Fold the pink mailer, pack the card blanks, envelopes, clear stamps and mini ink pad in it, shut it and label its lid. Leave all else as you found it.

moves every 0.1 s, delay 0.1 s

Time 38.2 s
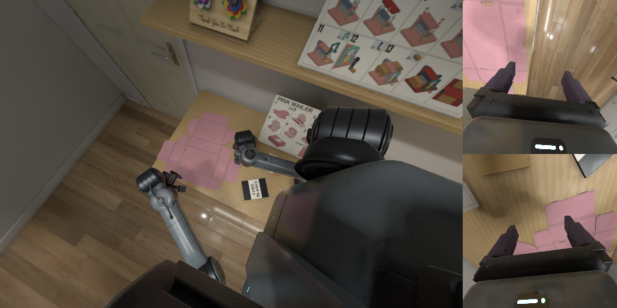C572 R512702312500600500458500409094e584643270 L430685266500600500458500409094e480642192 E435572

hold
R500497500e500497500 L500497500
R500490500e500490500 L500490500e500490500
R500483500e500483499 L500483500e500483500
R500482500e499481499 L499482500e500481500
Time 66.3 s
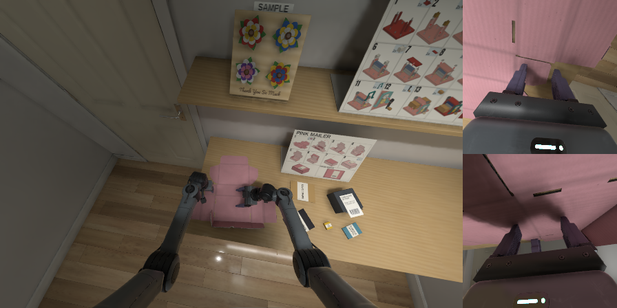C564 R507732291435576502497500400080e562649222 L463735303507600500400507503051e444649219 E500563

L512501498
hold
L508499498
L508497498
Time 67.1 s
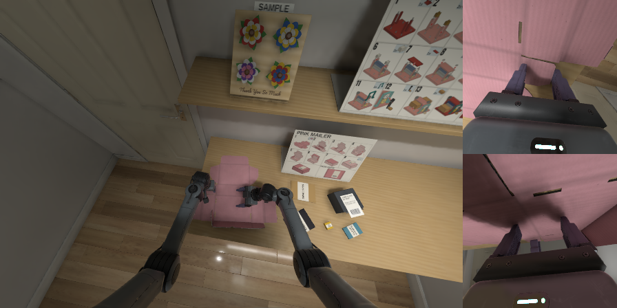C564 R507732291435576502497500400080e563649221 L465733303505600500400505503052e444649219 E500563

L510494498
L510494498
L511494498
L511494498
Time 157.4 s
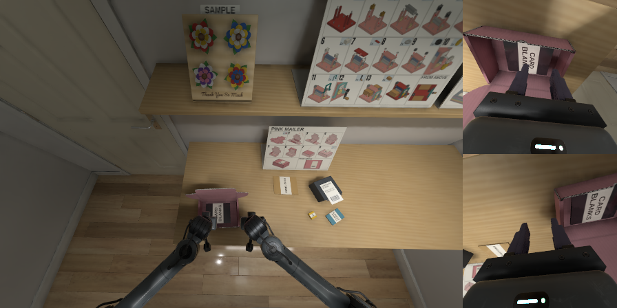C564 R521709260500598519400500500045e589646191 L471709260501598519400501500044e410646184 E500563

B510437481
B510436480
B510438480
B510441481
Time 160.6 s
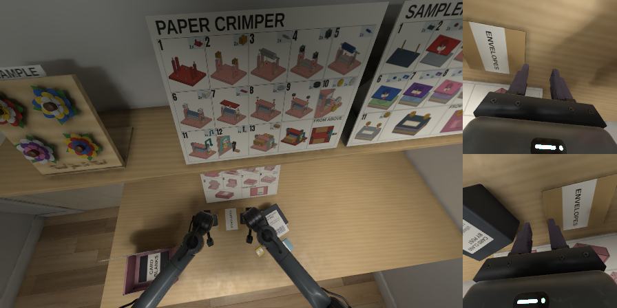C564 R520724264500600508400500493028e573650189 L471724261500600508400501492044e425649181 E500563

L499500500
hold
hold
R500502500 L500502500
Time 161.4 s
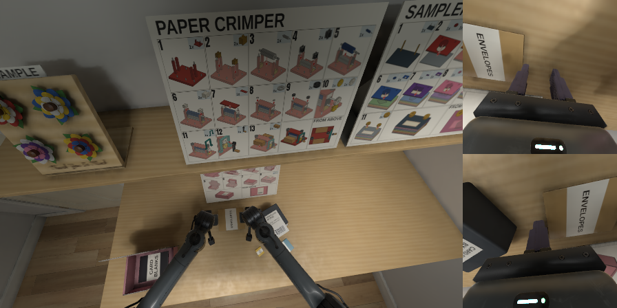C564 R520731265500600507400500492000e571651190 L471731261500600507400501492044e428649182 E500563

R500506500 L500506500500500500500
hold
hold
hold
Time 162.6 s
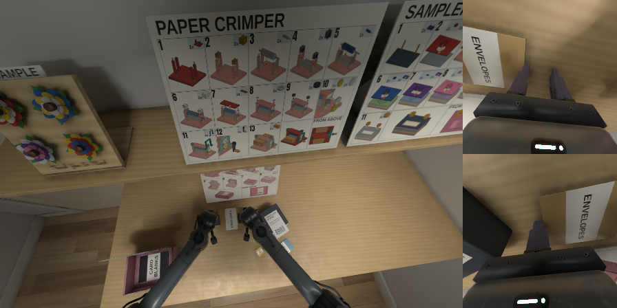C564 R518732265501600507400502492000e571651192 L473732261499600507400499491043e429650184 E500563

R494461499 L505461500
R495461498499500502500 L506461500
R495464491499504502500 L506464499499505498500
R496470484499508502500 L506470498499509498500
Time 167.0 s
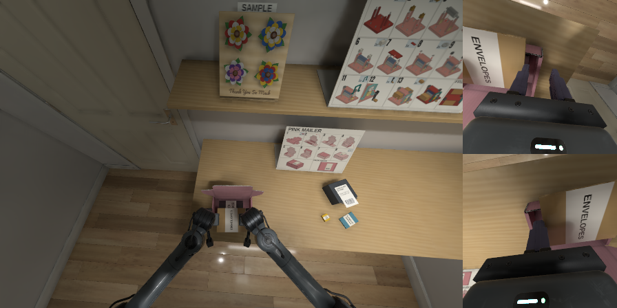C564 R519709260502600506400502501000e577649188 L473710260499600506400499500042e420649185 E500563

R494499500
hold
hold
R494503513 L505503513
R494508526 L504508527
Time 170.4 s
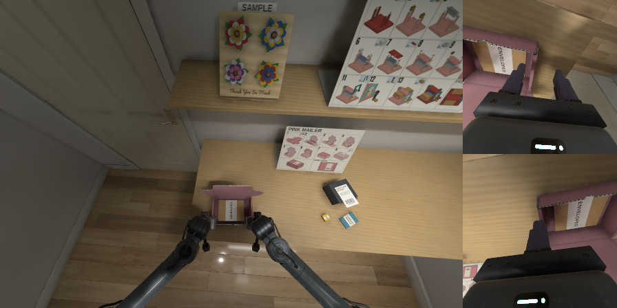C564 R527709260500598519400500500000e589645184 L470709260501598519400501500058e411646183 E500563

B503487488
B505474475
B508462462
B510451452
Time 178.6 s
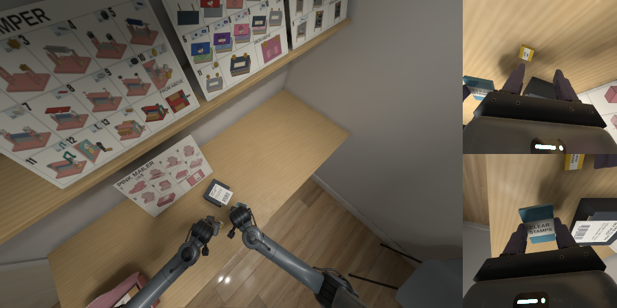C564 R512712268504598518403499526055e579650202 L476716255505598518404500526058e413646181 E500563

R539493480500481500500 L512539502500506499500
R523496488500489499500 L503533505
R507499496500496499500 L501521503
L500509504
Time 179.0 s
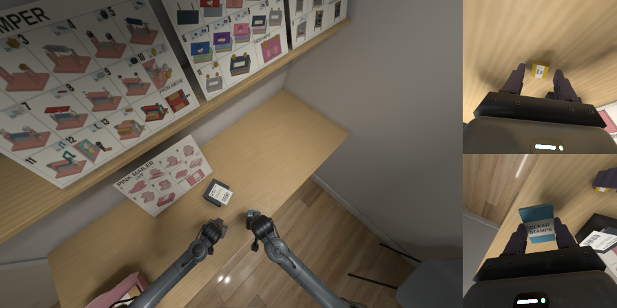C564 R527709260500598518400499501055e588646185 L483731254508598517408501540058e419648184 E500563

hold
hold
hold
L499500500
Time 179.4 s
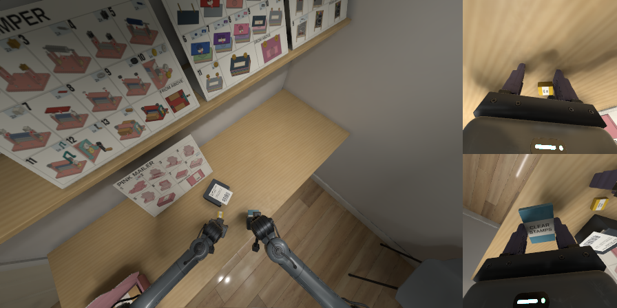C564 R527709260500598518400500500055e588646185 L484734255508598517408501540058e420649185 E500563

L499498500
L500488500
R500500500 L500477500
L500473500
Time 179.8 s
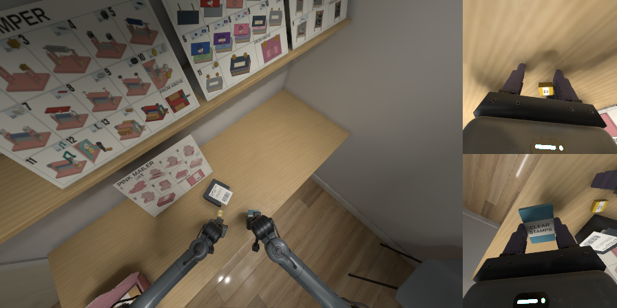C564 R527709260500598518400500500055e588646185 L483731255508598517408501540058e419648184 E500563

L500474500
L500485500
hold
L501500499
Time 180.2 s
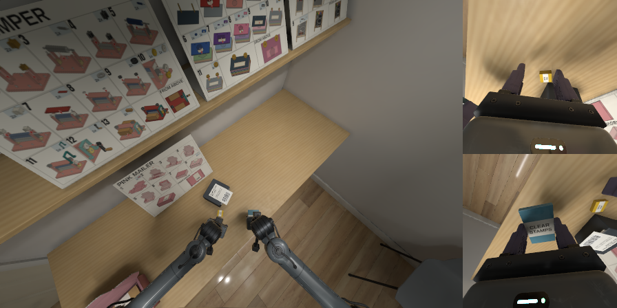C564 R527709260500598518400500500055e588646185 L483721255508598517408501540058e416647183 E500563

hold
hold
hold
L498498520500485500500
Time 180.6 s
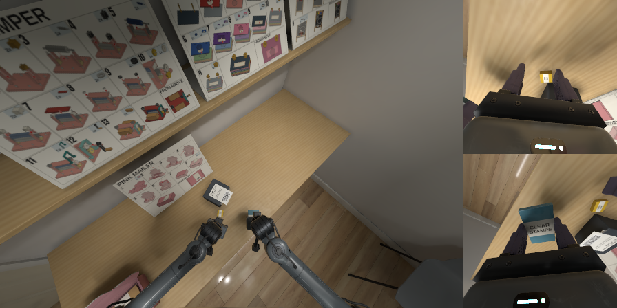C564 R527709260500598518400500500055e588646185 L483721255508598517408501540058e416648184 E500563

L497499538500473500500
L499514535500479500500
L500532520500489500500
L500532509
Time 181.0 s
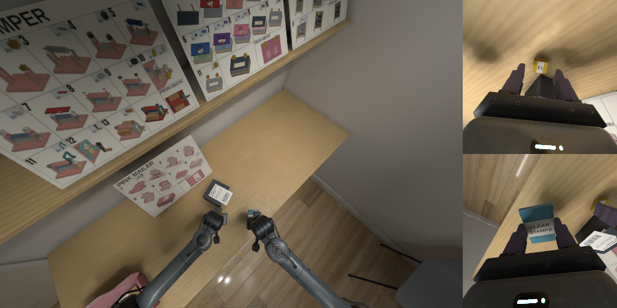C564 R527709260500598519400500500055e588646185 L483726267503598518401501512058e424650189 E500563

L500522505
L500511502
L500503500
hold
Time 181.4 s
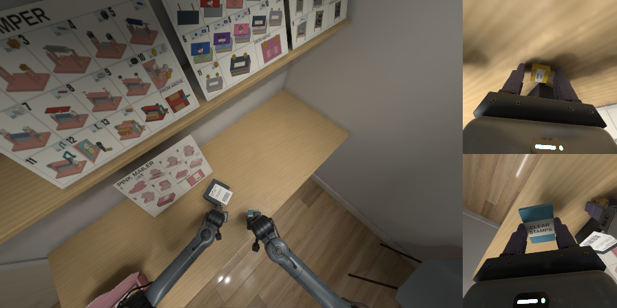C564 R527709260500598518400500500055e588646185 L483734269503598519401501510058e429651192 E500563

hold
L500500500500500500460
L500500500500500500460
L500500500500500500460
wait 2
L500500500500500500460
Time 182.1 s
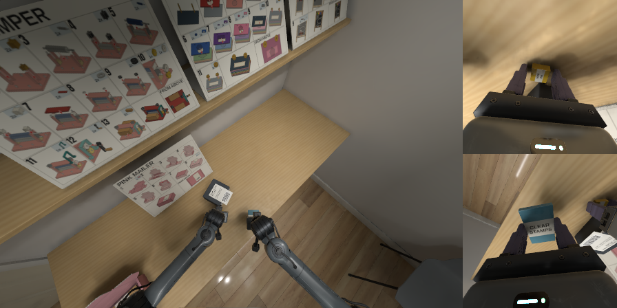C564 R527709260500598518400500500055e588646185 L483734269503598519401501510043e429651192 E500563

L500500500500500500490
L500500500500500500490
L500500500500500500490
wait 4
L500494499
L500486497
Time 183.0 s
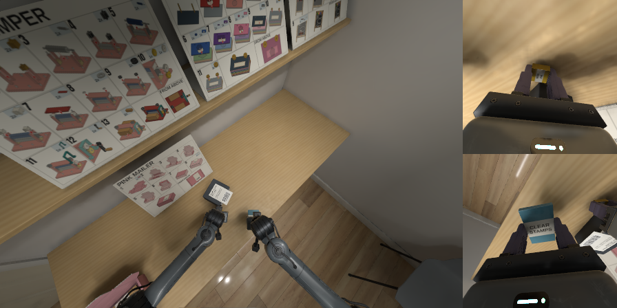C564 R527709260500598518400500500055e588646185 L483733269503598519401501510033e429651192 E500563

L499472494
L497461490
L493458488499499501500
L487463488499497501500
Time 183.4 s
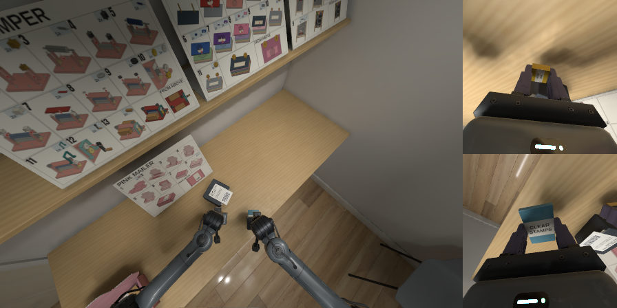C564 R527709260500598518400500500055e588646185 L482720266503598519401501510033e423650190 E500563

L474473487500494500500
L464484486500492500500
L474493490500494500500
hold
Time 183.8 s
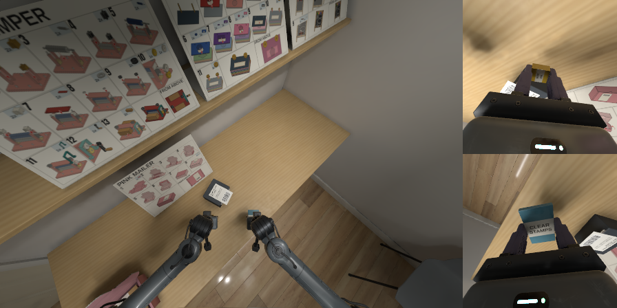C564 R527709260500598518400500500055e588646185 L470709260501598519400501501033e413646184 E500563

hold
L500500501
B499501501
B493505508
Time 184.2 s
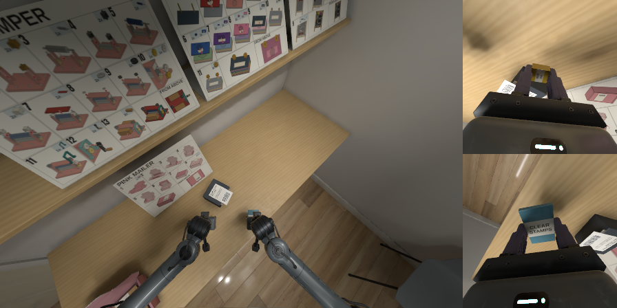C564 R527709260500598518400500500055e588646185 L470709260501598519400501500033e411646183 E500563

B482511520
B469519534
B459525545
B453528552
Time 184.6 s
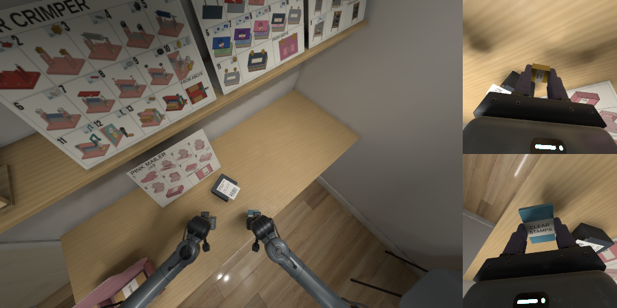C564 R527709260500598518400500500055e590646185 L470709260501598519400501500033e413646186 E500563

B450529554
B452528553
B457525548
B466520538
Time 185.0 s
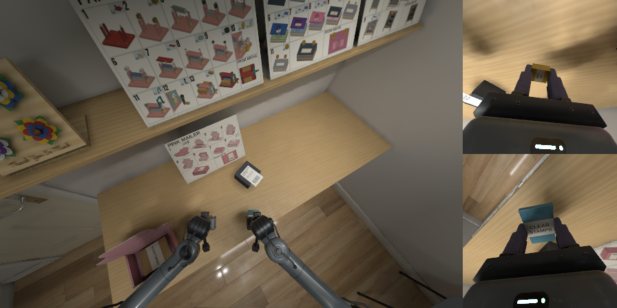C564 R527709260500598518400500500055e590645186 L470709260501598519400501500033e413646186 E500563

B477514526
B490507512
B497506508
B497514518
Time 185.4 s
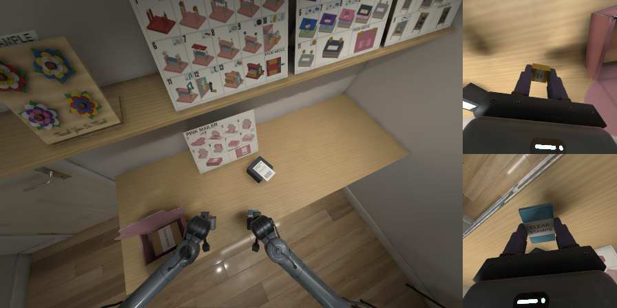C564 R527709260500598518400500500055e589645185 L470709260501598519400501500033e412646182 E500563

B493527534
B488539548
B485548559
B483554566
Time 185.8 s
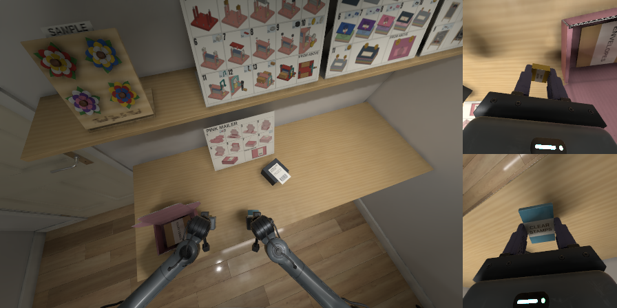C564 R527709260500598519400500500055e591646183 L470709260501598519400501500033e414646185 E500563

B481556569
B481556569
B483552565
B485545557
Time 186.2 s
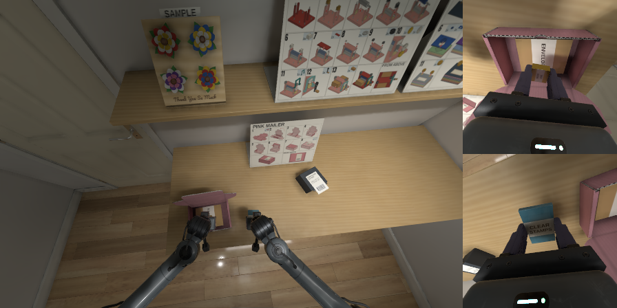C564 R527709260500598518400500500055e591646183 L470709260501598519400501500033e415646185 E500563

B488536546
B492526533
B496513517
hold
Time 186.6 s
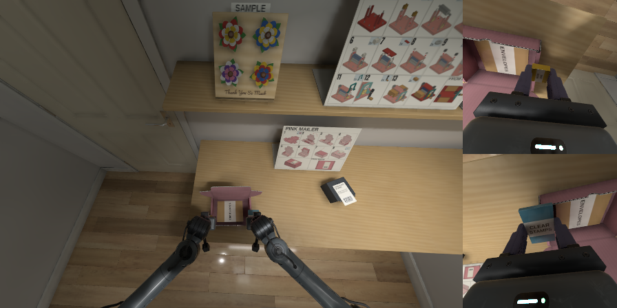C564 R526709260500598518400500500055e589646185 L469709260501598519400501501033e412646183 E500563

hold
hold
hold
hold
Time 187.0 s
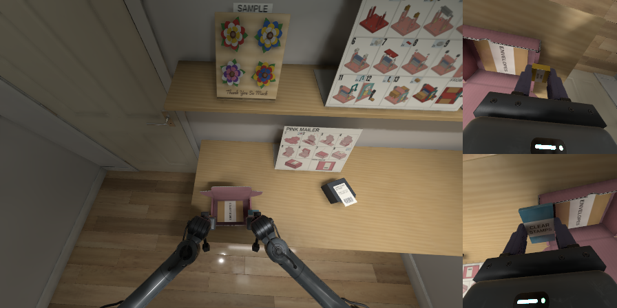C564 R527709260500598518400500500055e588646185 L470709260501598519400501500033e411646183 E500563

hold
hold
hold
R481505512 L495500513
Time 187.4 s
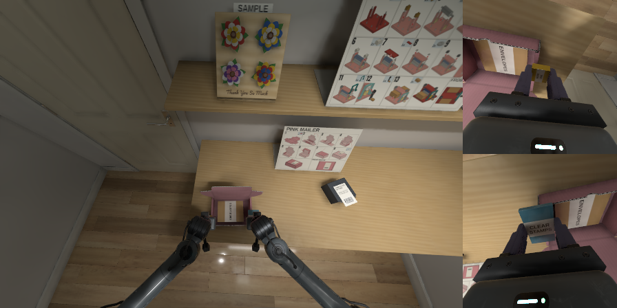C564 R527709260500598518400500500055e588646185 L470709260501598519400501500033e411646182 E500563

R463509524 L490500523500499500500
R456510530 L490500519
R461515525500499500500
R476530514
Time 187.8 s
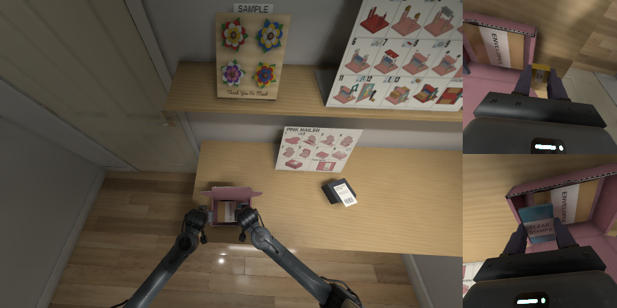C564 R512713270500598519400500500055e579650197 L467709267501598519400501499033e417647182 E500563

R492542505
R501536500
R502522499
R500510500
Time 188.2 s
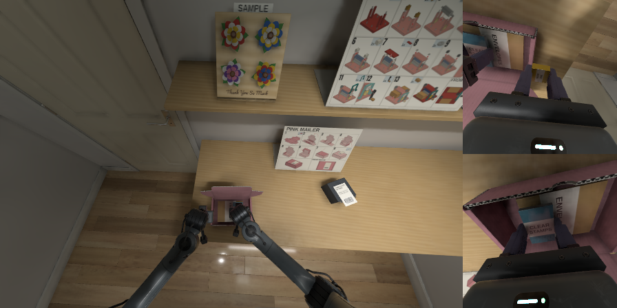C564 R508728273500598519400500499055e570651201 L467709267501598519400501500033e417647182 E500563

hold
hold
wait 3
R501500500 L501499501
R502500500
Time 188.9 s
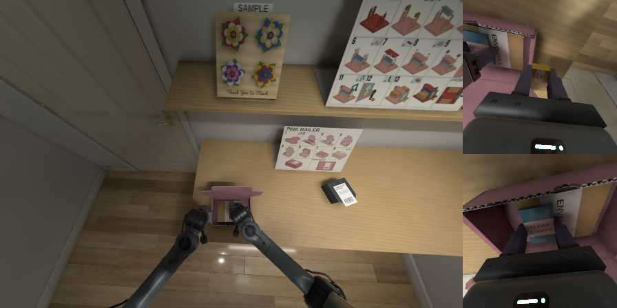C564 R508730273500598519400500499055e569651200 L467709267501598519400501500033e417647182 E500563

hold
hold
hold
R500500500500500500518
hold
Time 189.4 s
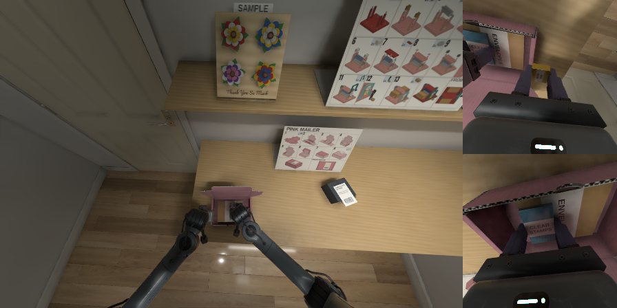C564 R508730273500598519400500499055e569651200 L467709267501598519400501500033e417647182 E500563

hold
hold
hold
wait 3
R500482498
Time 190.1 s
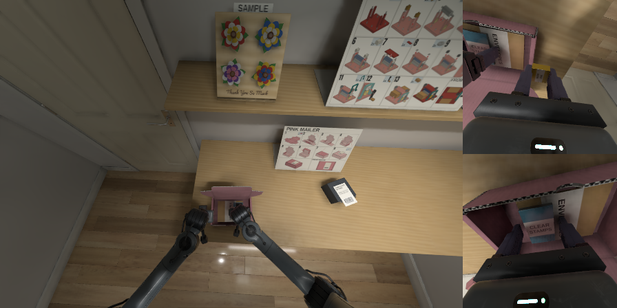C564 R508730273500598519400500499073e569651200 L467709267501598519400501500033e417647182 E500563

R501465496
R506462495
R512467494 L504501501
R526477493 L522505505
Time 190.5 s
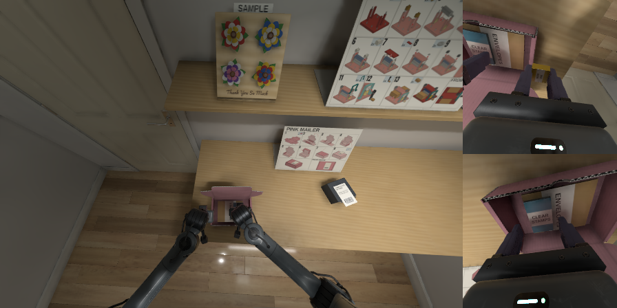C564 R509718271500598519400500499073e574651199 L467709267501598519400501500033e417647182 E500563

R539487494 L542509510
R546491494 L551510512
R542492494 L547513511
R525496496 L529528507
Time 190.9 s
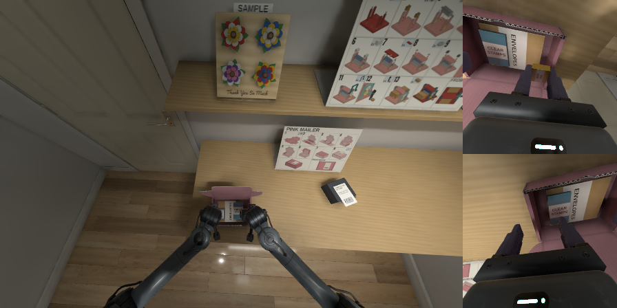C564 R524710269500598519400500499073e581648189 L482712271500598519400500499033e421650195 E500563

R508499499 L510542503
R500500500 L499536501
L499521499
L499510499
